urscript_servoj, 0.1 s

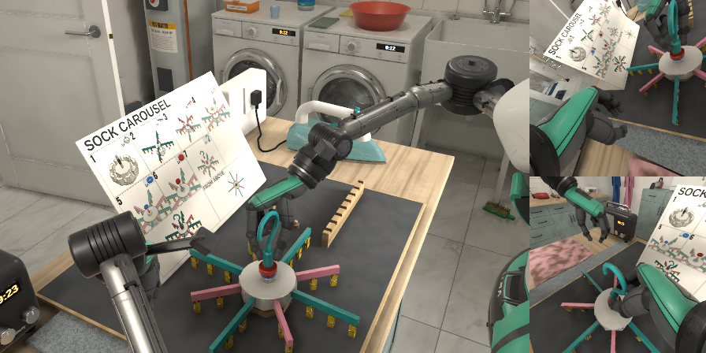R joints 112 51 -106 113 98 -33 45, 482 -7 115, -24 51 -83, 90 43 1, 4, tips 16 33 125, 16 60 125, 7 45 63, -10 43 56, -22 42 51. L joints 72 46 -43 90 82 -81 -18, 579 188 132, 0 0 -100, -61 79 0, 24, tips 15 -27 124, 23 -67 125, 6 -66 126, -10 -40 66, -22 -39 60. Torso joints 224. Base. Camera 201 556 648, 39 -76 -52, -89 -46 0
servoj([1.9599, 0.8920, -1.8552, 1.9794, 1.7055, -0.5698, 0.7911]) # right
rq_move(243) # right
set_thumb([0.016, 0.033, 0.125]) # right
set_index([0.016, 0.060, 0.125]) # right
set_middle([0.007, 0.045, 0.063]) # right
set_ring([-0.010, 0.043, 0.056]) # right
set_little([-0.022, 0.042, 0.051]) # right
servoj([1.2534, 0.7988, -0.7497, 1.5761, 1.4300, -1.4053, -0.3226]) # left
rq_move(190) # left
set_thumb([0.015, -0.027, 0.124]) # left
set_index([0.023, -0.067, 0.125]) # left
set_middle([0.006, -0.066, 0.126]) # left
set_ring([-0.010, -0.040, 0.066]) # left
set_little([-0.022, -0.039, 0.060]) # left
set_torso([0.224])
set_base([0.000, 0.000, 0.0000])

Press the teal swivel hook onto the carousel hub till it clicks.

servoj([1.9539, 0.8923, -1.8583, 1.9802, 1.6978, -0.5634, 0.7928]) # right
rq_move(255) # right
set_thumb([0.018, 0.051, 0.119]) # right
set_index([0.019, 0.043, 0.119]) # right
set_ring([-0.010, 0.043, 0.055]) # right
set_little([-0.021, 0.041, 0.052]) # right
servoj([1.2527, 0.7995, -0.7495, 1.5771, 1.4302, -1.4050, -0.3225]) # left
rq_move(191) # left
set_thumb([0.015, -0.028, 0.124]) # left
set_middle([0.006, -0.067, 0.126]) # left
set_little([-0.022, -0.039, 0.059]) # left
